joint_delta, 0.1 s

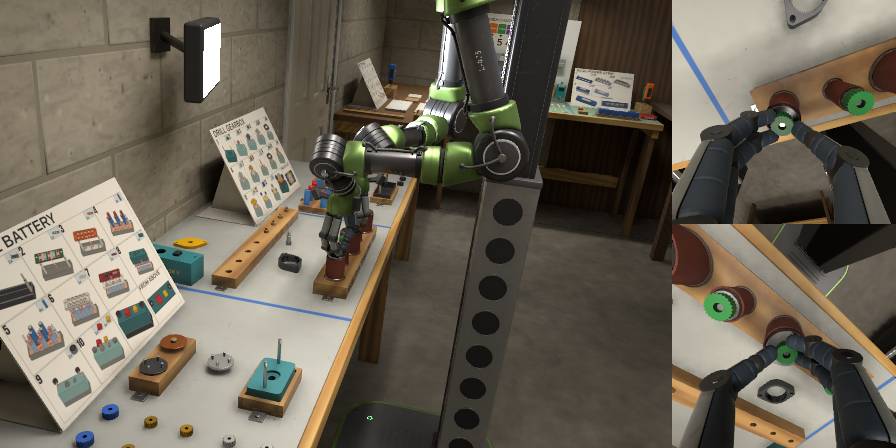R joints -67 -13 105 -36 -105 -75, 241 7 104, -3 2 -100, -71 70 3, 12, tips 0 -15 144, 12 11 145, -12 18 147. L joints 2 -30 117 35 -103 67, 236 170 104, 1 3 -100, -40 -91 -3, 13, tips 0 16 144, 12 -17 146, -12 -12 145. Torso joints 836. Base. Camera -20 1394 648, 20 -91 -36, -97 -24 8

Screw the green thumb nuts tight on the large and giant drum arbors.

R503507494502498509488t500525487i500488495m500474488 L498506497498493495487t500475487i500524489m500515493 B500500500
